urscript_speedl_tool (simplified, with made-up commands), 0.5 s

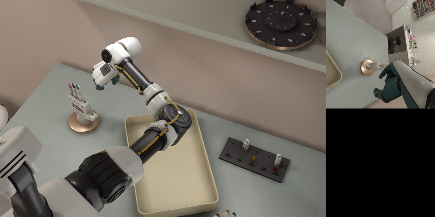R -212 1252 1128, 0 91 41, -90 18 -40, 18, tips 15 23 124, 15 70 126, 6 43 74, -10 40 66, -21 39 59. Base. Camera 2290, -1 78 63, 100 1 0

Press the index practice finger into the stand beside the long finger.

speedl(in_tool([0.104, -0.161, 0.074, 0.71, 0.42, 0.56]), a=5)
rq_move(206)
set_thumb([0.000, 0.000, 0.000])
set_index([0.000, 0.000, 0.000])
set_middle([0.000, 0.000, 0.000])
set_ring([0.000, 0.000, 0.000])
set_little([0.000, 0.000, 0.000])
set_base([0.000, 0.000, 0.000])
